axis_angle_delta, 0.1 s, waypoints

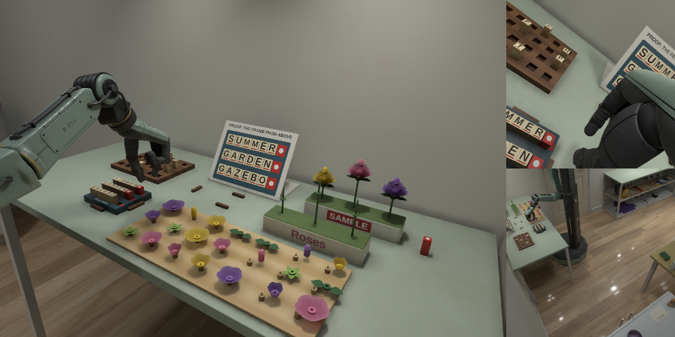R 277 313 92, -1 -1 -100, 75 66 -1, 10, tips 20 35 149, 21 77 150, 8 52 89, -13 48 80. Camera 351 -544 445, 22 90 -38, 97 -23 3

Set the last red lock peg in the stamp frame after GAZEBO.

position: 2.9 -1.1 0.9; rotation: 0.64 -0.77 -0.07 1.9; gripper: 1.0; thumb: 0.0 -0.1 -0.1; index: 0.0 0.0 0.0; middle: 0.0 0.0 0.0; ring: 0.0 0.1 -0.2
